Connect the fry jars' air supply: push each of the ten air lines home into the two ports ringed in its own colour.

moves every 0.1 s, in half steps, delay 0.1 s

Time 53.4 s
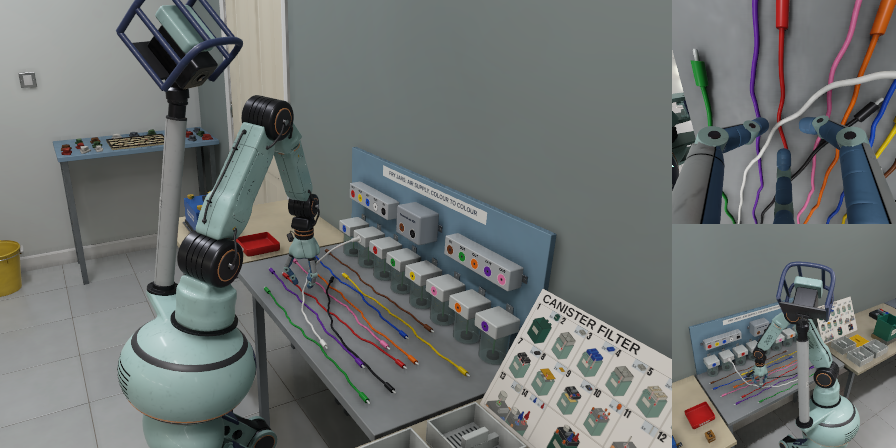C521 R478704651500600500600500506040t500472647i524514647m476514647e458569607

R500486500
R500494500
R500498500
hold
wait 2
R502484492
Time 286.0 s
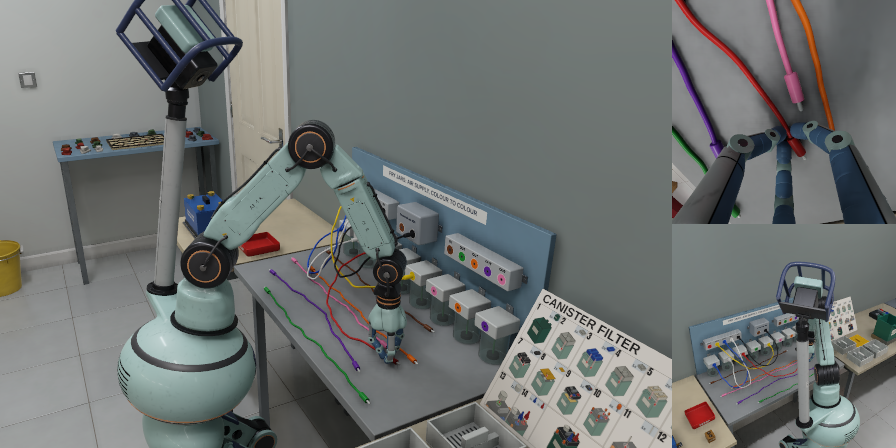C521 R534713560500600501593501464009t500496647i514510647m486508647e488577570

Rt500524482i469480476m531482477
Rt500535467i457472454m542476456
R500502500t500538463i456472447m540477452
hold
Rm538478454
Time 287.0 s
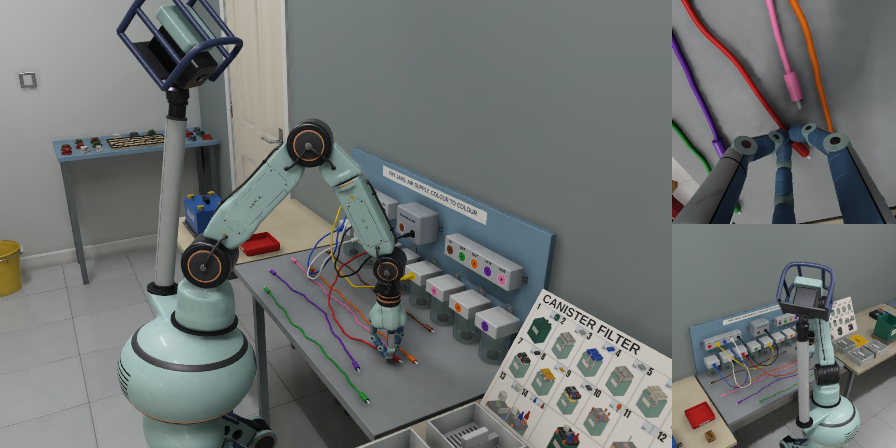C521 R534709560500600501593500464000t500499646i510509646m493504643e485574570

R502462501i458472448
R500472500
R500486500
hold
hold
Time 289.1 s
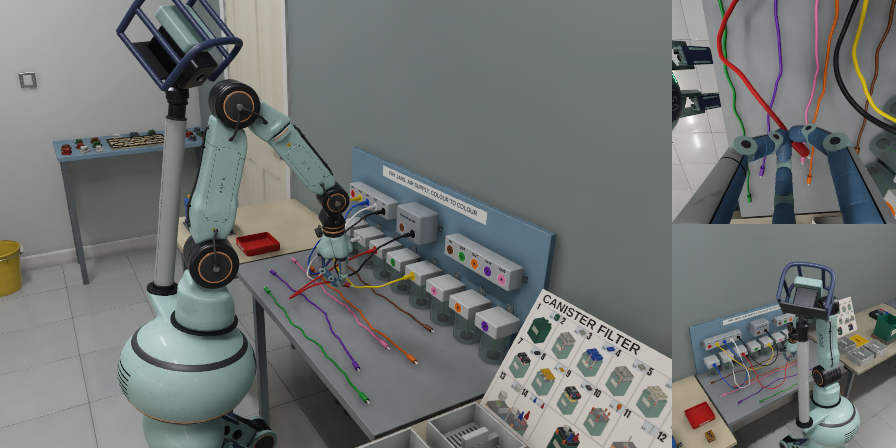C521 R499679606505600507600495503000t500499646i510509646m494504643e441555575

R436470582507478499500
R439468586506478501500
R444468590504480500500
R460464594504480500500
R478458597506478501500
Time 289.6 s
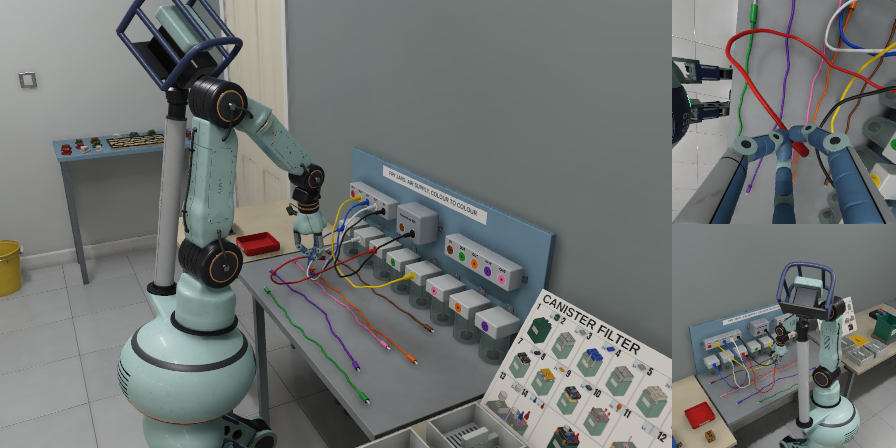C521 R483670630505599512597493523000t500499646i510509646m494504643e436554571

R497454599506478501500
R511454602506478501500m538478455
R520456604506478501500
R520460604506480501500
R520466604507480499500
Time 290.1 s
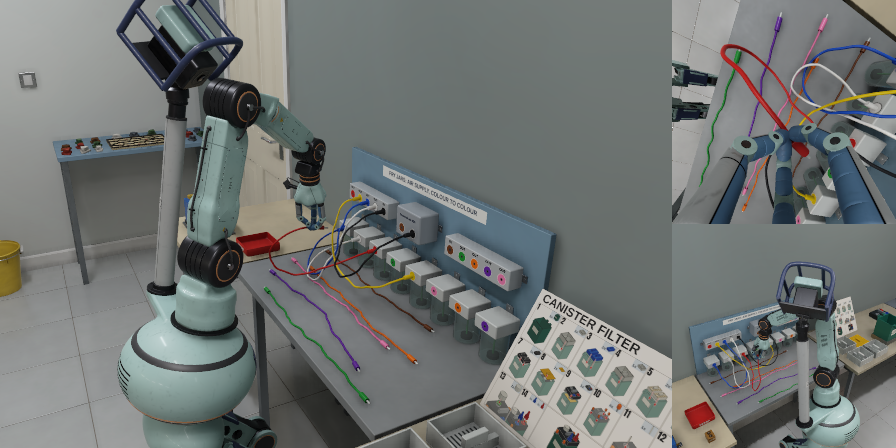C521 R485658658501599517591492542000t500499646i510509646m494504643e444556581

R520472604507478499500
R521476605506478501500
R521480605506480501500
R520486608506480501500
R520490608507478499500
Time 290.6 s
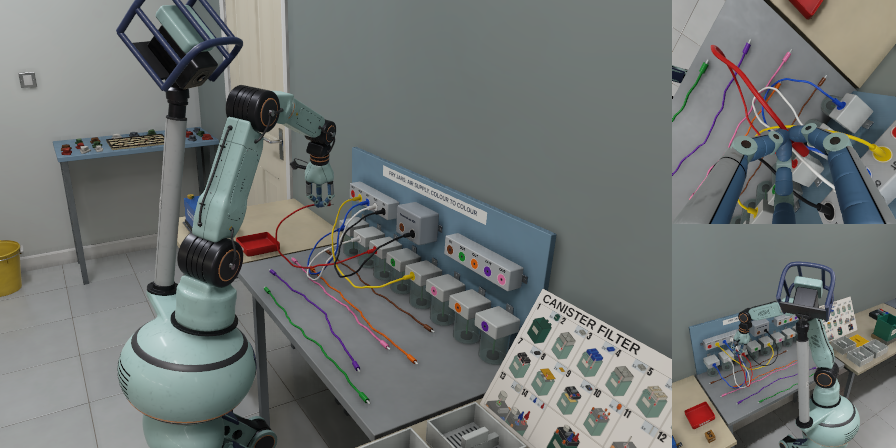C521 R490652687497598521580490559000t500499646i510509645m494504643e453564601

R522492607507478499500
R526498605506480501500
R536518589506482501500
R546536573506484501500
R546536546504490500500
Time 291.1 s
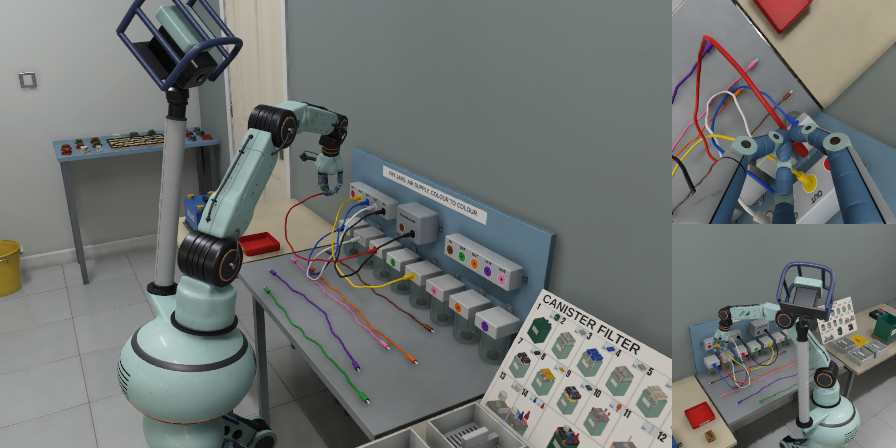C521 R498655713492597524568488572000t500499646i510509645m494504643e463581622

R537524525
R520510510503500499500
hold
hold
R500500500
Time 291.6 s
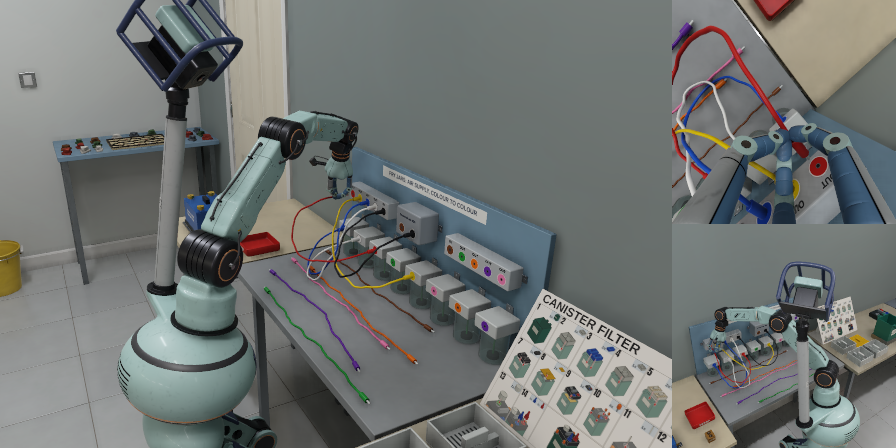C521 R503658716492596525567487573000t500499646i510509645m494504643e466587626

hold
hold
hold
R502500501500498500500
R507498504500496500500
R510498503499494502500
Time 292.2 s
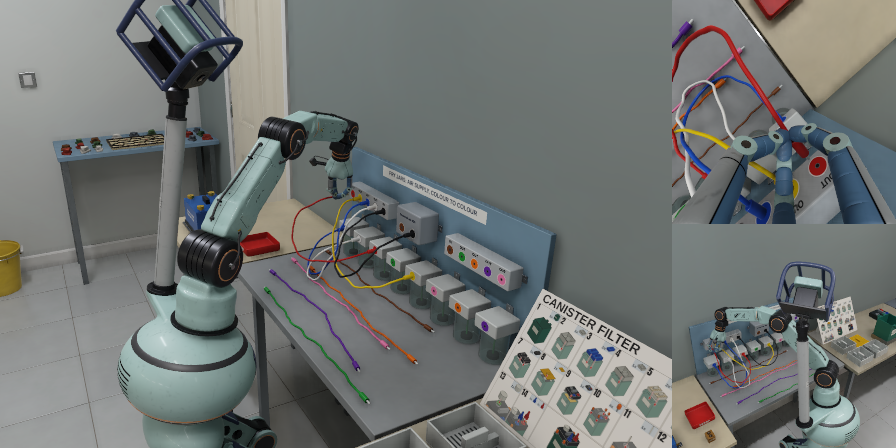C521 R504658717491597525566487574000t500499646i510509645m494504643e466587626

R512496504499494502500
R511496505502494501500
R509498504502492501500
R509498504500494500500
R509502504
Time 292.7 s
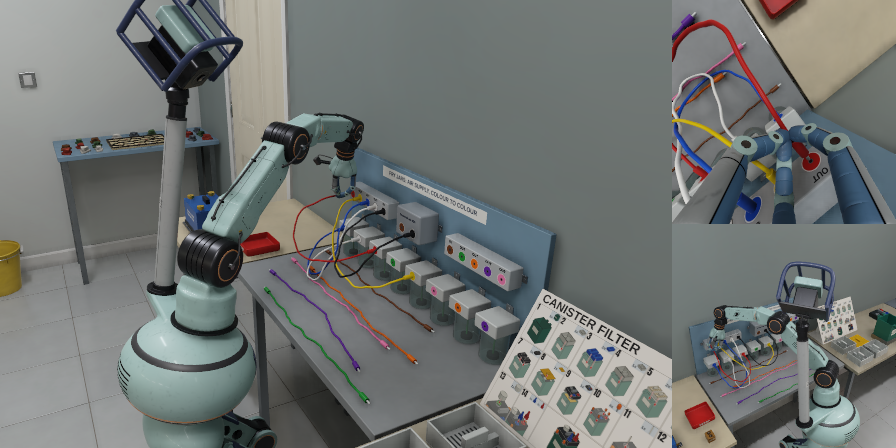C521 R507657718489596524561487578000t500499646i510509645m494504643e468591628

R507506504
R507506504
R507504504
R505502503
R505500503
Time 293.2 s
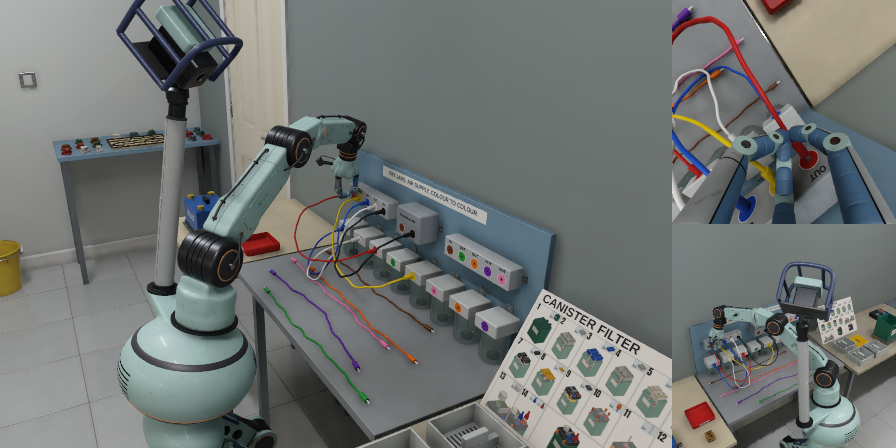C521 R508658719489596524561488578000t500499646i510509646m494503642e469594630

R507498504
R507500504501500498500
R508502502504500493500
R508500502506500487500
R508500502507500486500
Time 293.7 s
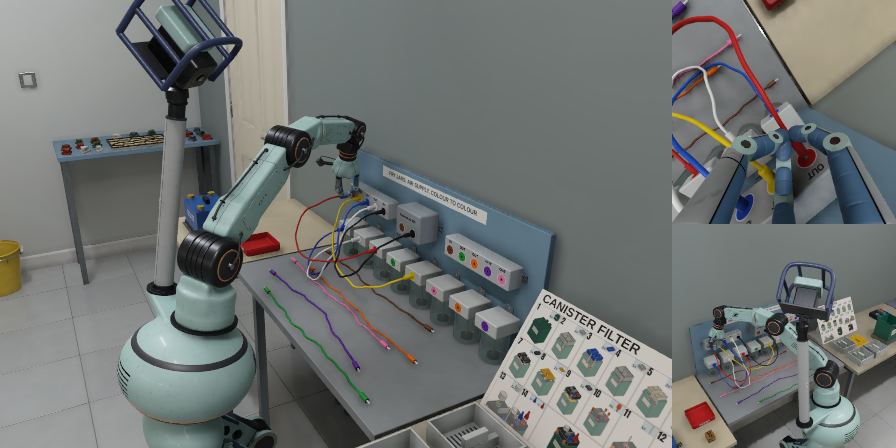C521 R509658719493596526560483578000t500498646i510509646m494503642e468592629

R507500504505500489500
R510500507
R515500510
R518500509
R502502501500500500500
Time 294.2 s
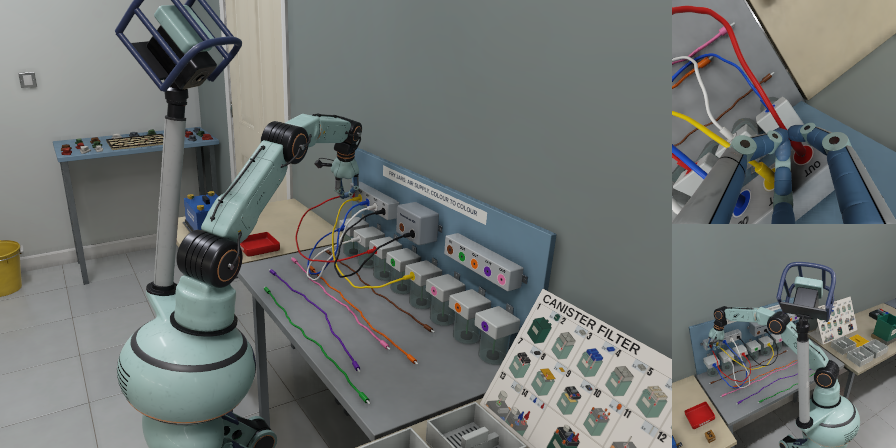C521 R510658720497596528559479578000t500497646i510507646m494501642e468591628

R499502497t500539462
Ri459475449
Ri459475450
hold
hold
R504500502503502499500
